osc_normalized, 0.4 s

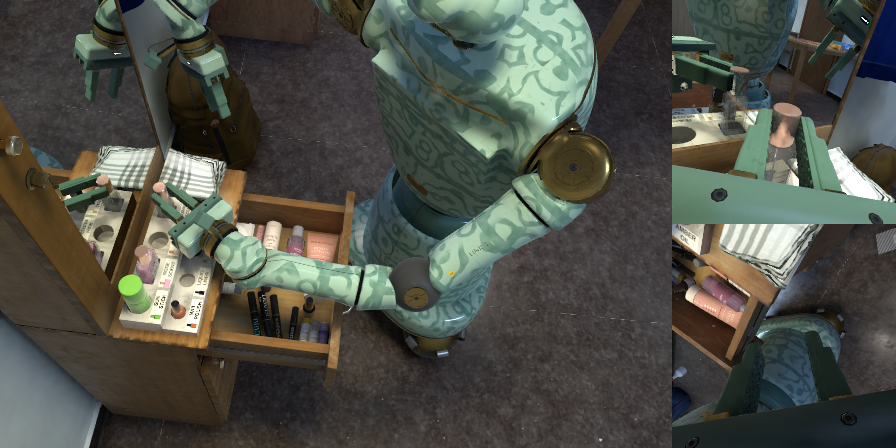R 408 -346 256, 1 41 -91, -7 -91 -41, 36. L 600 -243 242, 17 -99 1, -99 -17 0, 22. Base. Camera 801 358 1133, -39 -35 -85, -75 65 8

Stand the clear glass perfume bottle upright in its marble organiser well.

[0.000, 0.000, 0.000, 0.000, 0.000, 0.000, 0.34, -0.003, 0.004, -0.031, 0.000, 0.002, -0.015, 0.33, 0.000, 0.000, 0.000]
